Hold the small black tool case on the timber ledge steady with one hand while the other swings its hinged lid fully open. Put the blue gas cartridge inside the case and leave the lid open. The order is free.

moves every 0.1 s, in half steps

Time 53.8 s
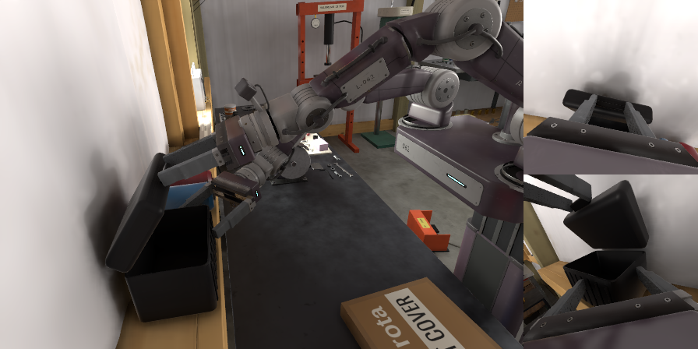C526 R463597392437518424423501564110e555547461 L457558376406531486485500599060e580509389

L480480499
L485482501500500504500
L490486502501500502500
hold
hold
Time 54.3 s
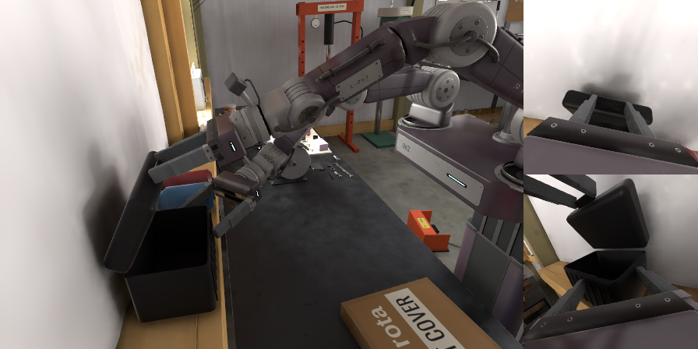C526 R463597392437518424423501564110e555547461 L455556375406532485485500599060e579511389

L497492503
hold
L495490504
L490488502
L484486502
R504500499 L484486502
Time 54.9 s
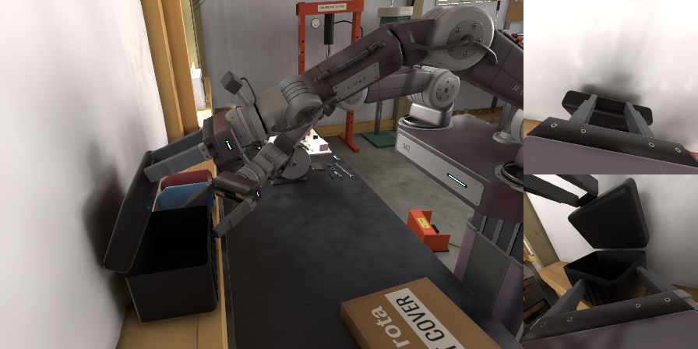C526 R463597392437518424423501564110e555547461 L453556375406532485485500599060e578512389

L484486504
hold
L491488504
L493488503
hold
L493490503500500506518
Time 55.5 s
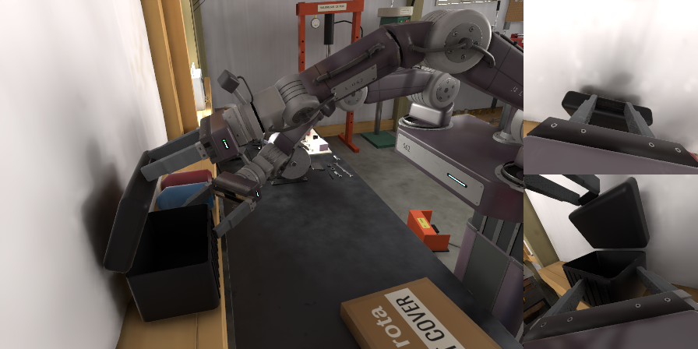C526 R463597392437518424423501564110e555547461 L452555375406532485485500599060e577513389

hold
hold
hold
R506496504 L505498502500500500485
R521492522 L525494503
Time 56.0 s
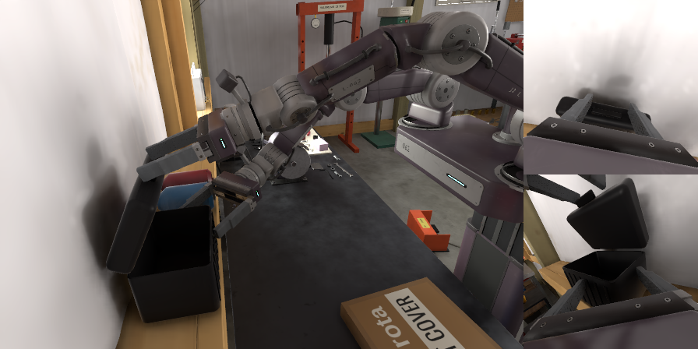C526 R464597392438518424422501563110e555547461 L451554375406530485485500599067e577514389

R539486545 L549490509502500499506
R550480575502500499500 L570492531509502495500
R551476600503502497495 L579502551516502485526
R544474616505502496500 L572518571527506475500
R536476621507502495491 L559536582537510467505
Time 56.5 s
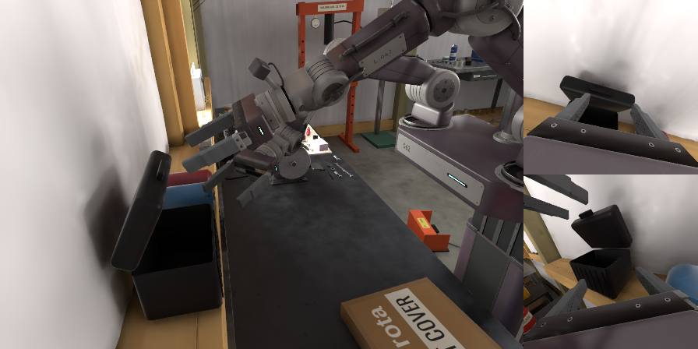C526 R476592416437522426424500565101e556528471 L469556387410544494487487598094e588501391

R530478619506502493500 L545548585542516465500
R527480616506502493497 L535552585545518466500
R529478615508502493500 L526554584548520469500
R532476618509502495497 L519556585549520473500
R532476618507502495500 L511560584546516480500
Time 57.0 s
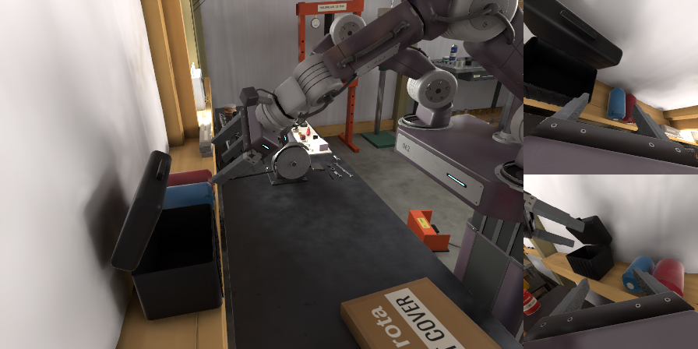C526 R483587447436530429426500567095e562514490 L476571409428563529492451587094e586503391

R532476618506502493497 L501564581542510486503
R531476621506502493500 L490568574535504491500
R530478617507502495500 L483568567529500493500
R526482595507502495500 L483558551522498496500
R519486568505502496500 L485542534515498499500
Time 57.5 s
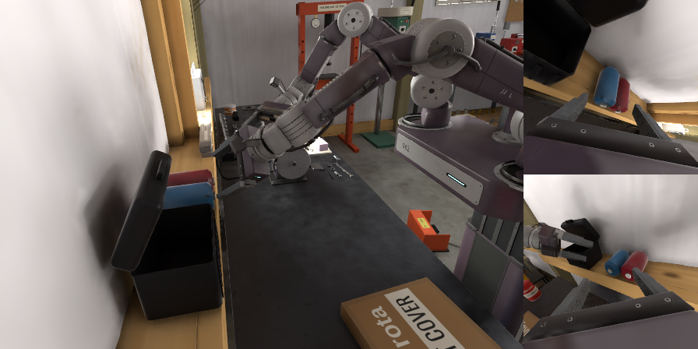C526 R490582474436536432427500568092e571507505 L473587426433559545489432572097e575516393

R511492534 L493520515508498499500
R505496509502500499497
R504498499502500499497 L503498497
R504498499500500500497
R502498499
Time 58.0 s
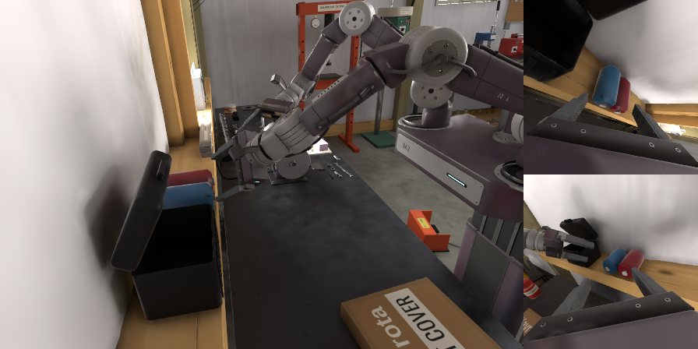C526 R491581478437537432427501569089e573507507 L471590428433558547488429570097e573519394

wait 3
L504498499
hold
hold
R503498497 L503498497
R505498496
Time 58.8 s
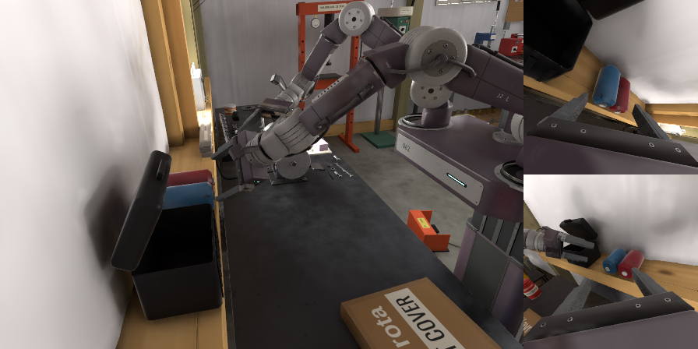C526 R491581479437537432427501569089e572507507 L471590428433558547488429570097e573519394

L505498496
R503496497
hold
hold
L487514505
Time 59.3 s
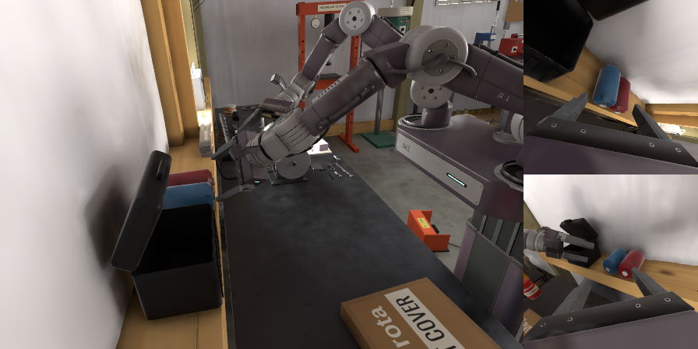C526 R491581478437537432427501569089e573507507 L471589428433558547488429570097e573519394

L471530513501502502497
L461542521
L456548525500502500500
L464552535
R504498499 L475550542501500502497
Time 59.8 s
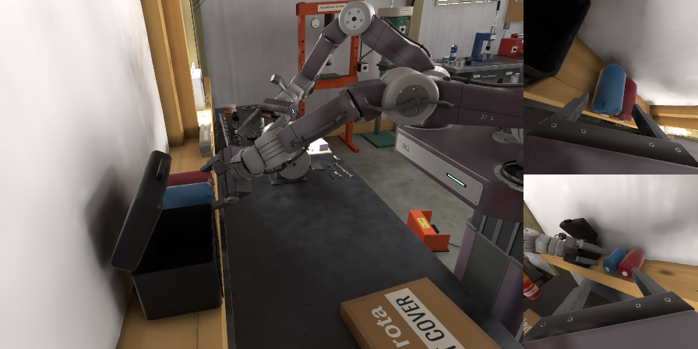C526 R491581478437537432427501569089e573507507 L462601434434558548489430570094e566538397

L486538535
L494526524
L500512511
hold
hold
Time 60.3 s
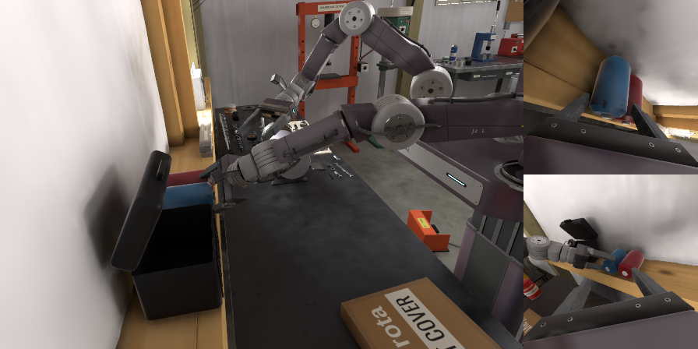C526 R491581478437537432427501569089e573507507 L459608440433557548489429570091e565549400

L504498499500500500496
L504498499
hold
hold
L506498498500500500473
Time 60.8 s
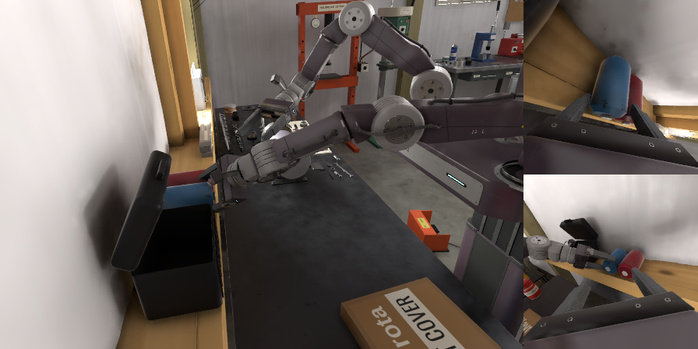C526 R491581478437537432427501569089e573507507 L459608440434557548489429570087e565550400

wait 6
L505496496
hold
hold
L509478495
L515456490
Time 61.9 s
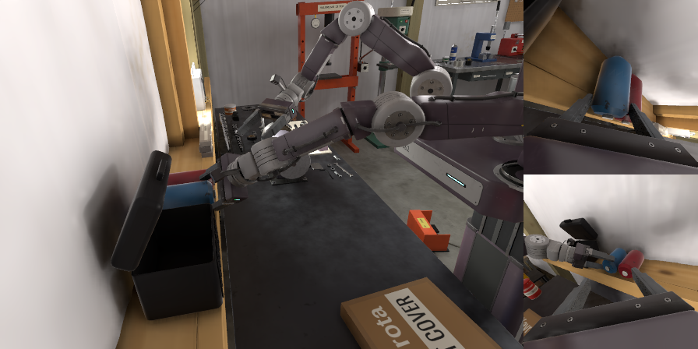C526 R491581478437537432427501569089e573507507 L460606440434558548489430570080e565548400

L524424484
L536402476501500504500
L545396466509494501500
L552404457520488497500
L551420453536480493500
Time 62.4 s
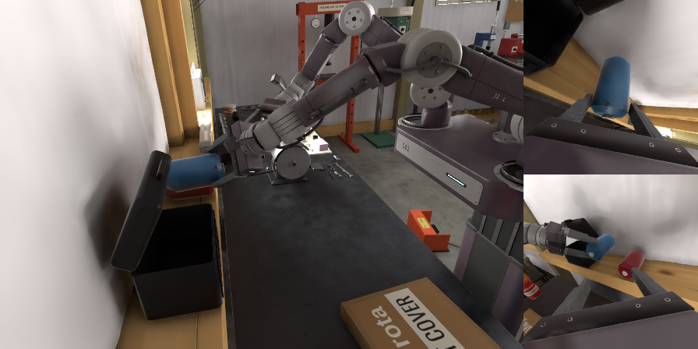C526 R491581478437537432427501568089e573507507 L470583431432555549483423562080e573520396

L545434449548472490500
L539444445553468488500
L536446443555468488500
L532448445555468488500
L530450444555468488500
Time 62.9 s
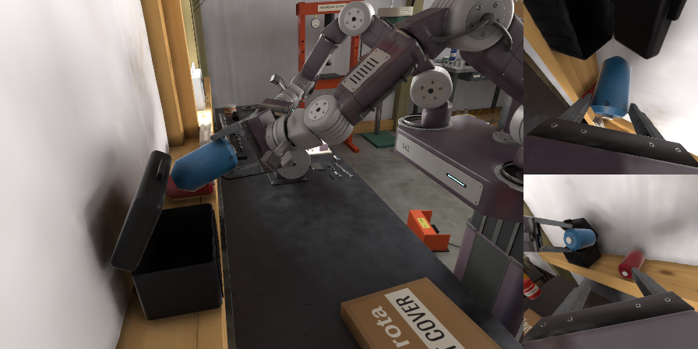C526 R491581478437537432427501568089e572507507 L479569417423540550460409511080e583506388

L527454442555468488500
L522456440555466488500
L518460440555466488500
L515464439556468489500
L513468437554468490500
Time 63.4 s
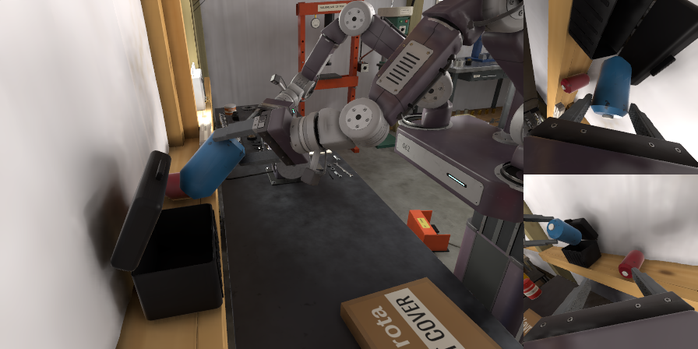C526 R491581478437537432427501568089e572507507 L484560401413527541454424453080e590499383

L509472434553466488500
L505474436553466488500
L504478437553466488500
L500480434553468488500
L499486436551468489500
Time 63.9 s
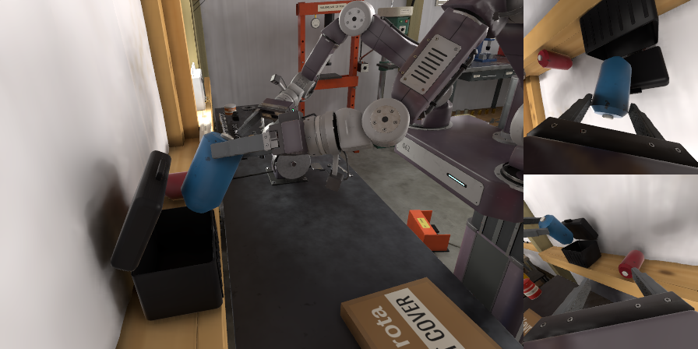C526 R491581478437537432427501568089e572507507 L484555384406523526467465412080e594497380

L497488448542474493500
L499492464530480495500
L501494480516490498500
hold
hold
hold
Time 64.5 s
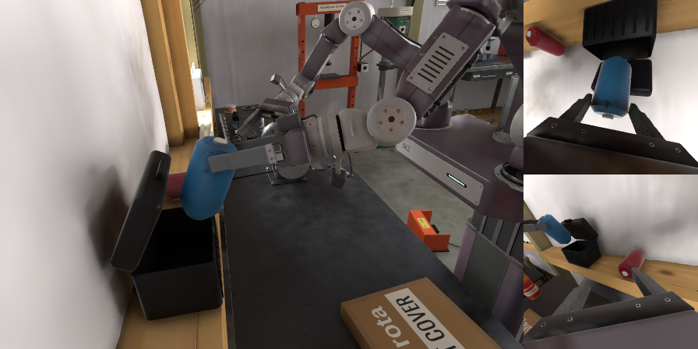C526 R491581478437537432427501569089e572507507 L483554377405523518477483404080e595496379

hold
L502496499
L501496502
hold
hold
hold
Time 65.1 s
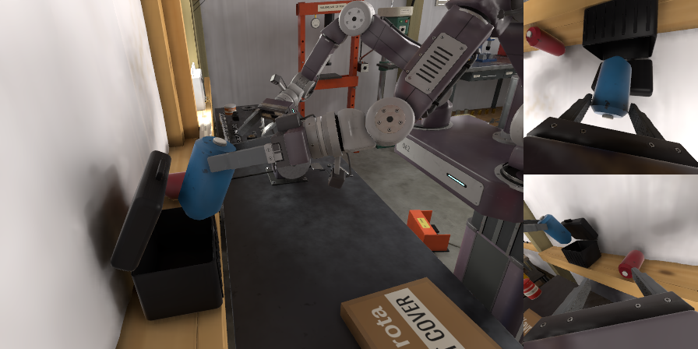C526 R491581478437537432427501569089e572507507 L483554378405523518477483404080e595496379

L493508498498498505500
L480524499495498508500
L471538498497500508500
L467544498498500505500
L468548495
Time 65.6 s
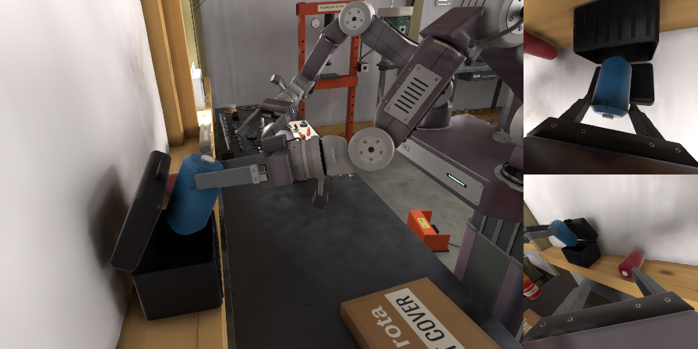C526 R491581478437537432427501569089e572507507 L475563377403519517479480404080e587504378

L473550495
L476552494501500497500
L479552495502500493500
L480550497501500487500
L480548497504500481500
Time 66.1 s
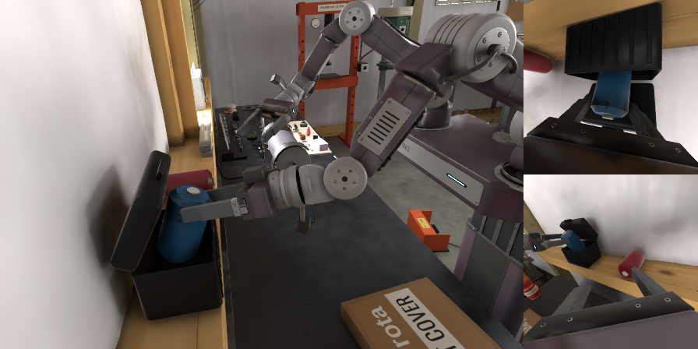C526 R491581478437537432427501569089e573507507 L468578376405527517477482404080e578515376

L481538496504502477500
L486530497505500474500
L490520495505500474500
L490516497503500475500
L492510497504500477500
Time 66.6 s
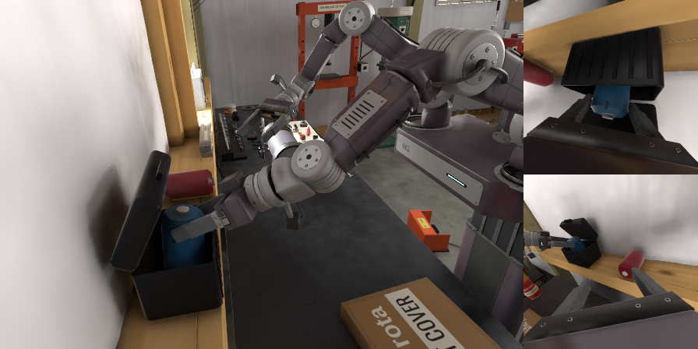C526 R491581478437537432427501569089e573507507 L464586376415550520473493404080e575519376

L494508496505498479500
L498506494504498483500
L500504496502498489500
hold
hold
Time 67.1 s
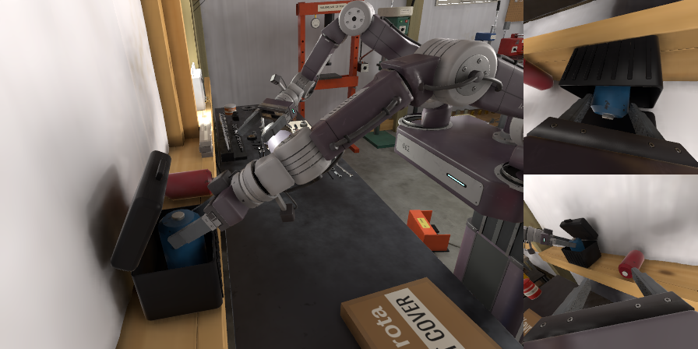C526 R491581478437537432427501569089e573507507 L463588375422559520474498404080e574523376

hold
hold
L504502500499500498520
hold
L504502500499500498500
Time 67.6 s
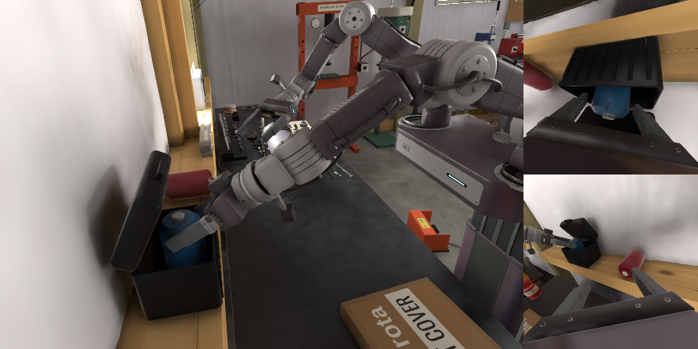C526 R491581478437537432427501569089e572507507 L463588375422559520474498404100e573523376

hold
L506496500
L521486494
L539472489
L561458487
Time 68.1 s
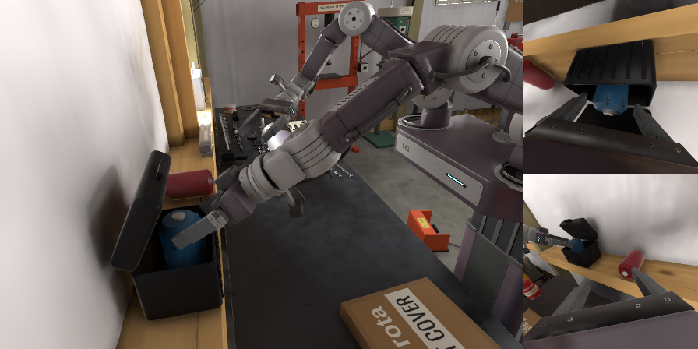C526 R491581478437537432427501568089e572507507 L468585374422560520474498404100e576518375

L580452485
L588454484
L587458486
L572468487
L552478491
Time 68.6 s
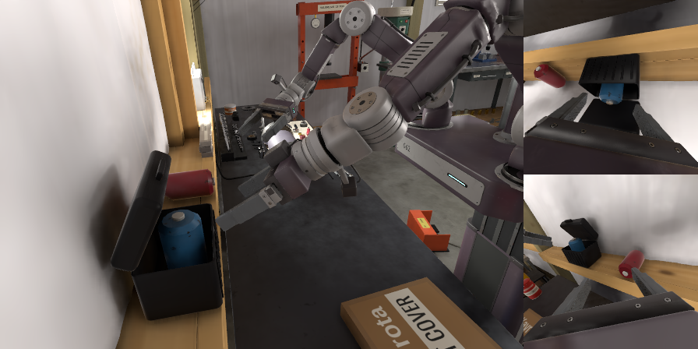C526 R492581478437537432427501568089e572507507 L488574370422559520474498403100e591500375

L528488496
hold
hold
hold
hold
hold
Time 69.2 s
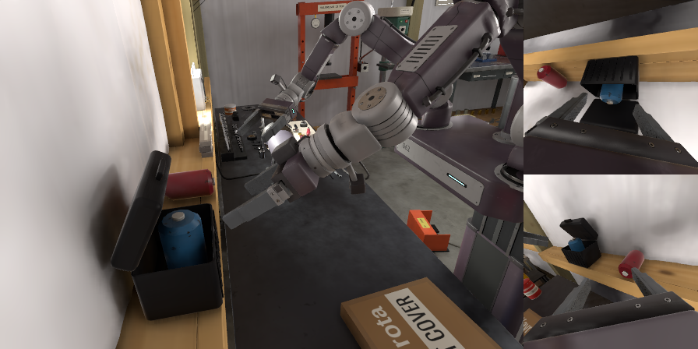C526 R491581478437537432427501569089e572507507 L490573370422560520474498404100e594498375

hold
hold
hold
hold
hold
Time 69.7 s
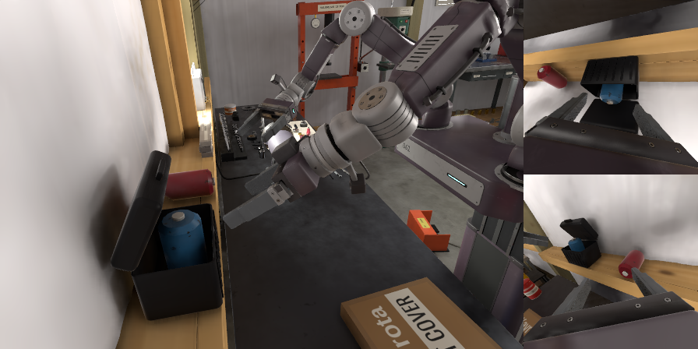C526 R491581478437537432427501569089e572507507 L490573370422560520474498404100e594498375

hold
hold
hold
hold
hold
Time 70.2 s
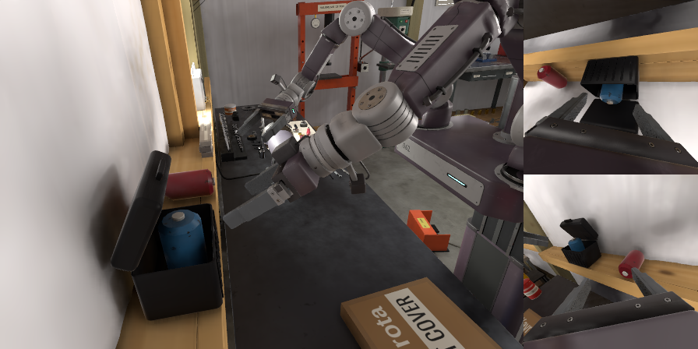C526 R491581478437537432427501569089e572507507 L490573370422560520474498404100e594498375

done
